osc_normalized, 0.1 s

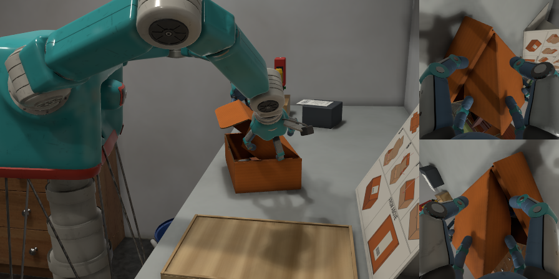R 518 -98 127, 17 71 -69, -95 -7 -30, 79, tips 0 -47 123, 46 0 123, 0 46 123, -48 0 123. L 506 130 131, 23 -69 -68, 95 3 30, 80, tips 0 47 123, 46 0 123, 0 -46 123, -46 0 122. Base. Camera 354 -1105 447, 2 96 -30, 100 -3 -4

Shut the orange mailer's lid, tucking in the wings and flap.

[-0.006, -0.005, -0.003, -0.071, -0.060, 0.055, -0.24, 0.000, 0.000, 0.000, 0.000, 0.000, 0.000, 0.000, 0.000, 0.000, 0.008, 0.000, 0.000, -0.007, 0.004, -0.003, 0.080, -0.061, -0.049, -0.25, 0.000, 0.000, 0.000, 0.000, 0.000, 0.000, 0.000, 0.000, 0.000, 0.000, 0.000, 0.007, 0.000, 0.000, 0.000]
